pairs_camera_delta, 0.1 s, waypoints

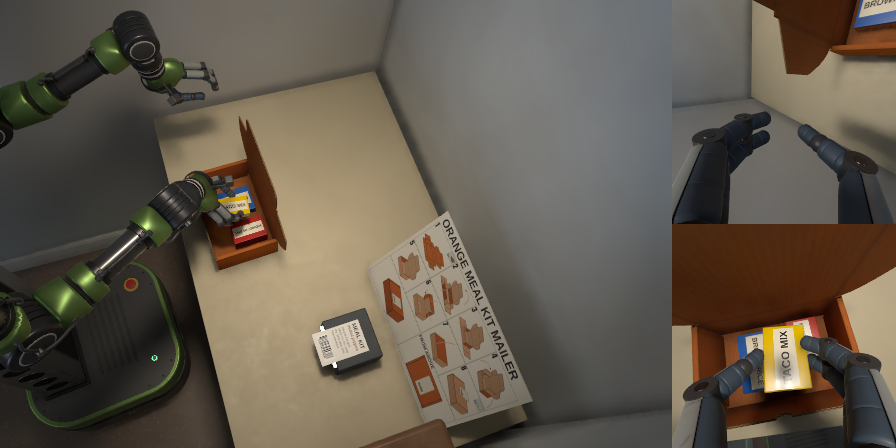R -248 -45 1310, 43 23 87, 26 90 -36, 40, tips 0 -29 145, 12 26 146, -12 31 147. L -306 -316 1278, 60 6 80, -72 49 50, 29, tips 0 24 145, 12 -23 147, -12 -23 147. Base. Camera 2106, 10 -39 -91

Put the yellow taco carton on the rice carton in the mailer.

R: position x=-18 y=-49 z=+26 rotation rx=+0.6 ry=-2.5 rz=-5.7 grip=-14 thumb thumb_x=+0 thumb_y=+8 thumb_z=-2 index index_x=+0 index_y=-3 index_z=-1 middle middle_x=+0 middle_y=-11 middle_z=-3 | L: position x=+0 y=+0 z=-1 grip=+1 thumb thumb_x=+0 thumb_y=+1 thumb_z=+0 index index_x=+0 index_y=+0 index_z=+0 middle middle_x=+0 middle_y=+0 middle_z=+0 | base forward=+0 left=+0 turn_left=+0.0
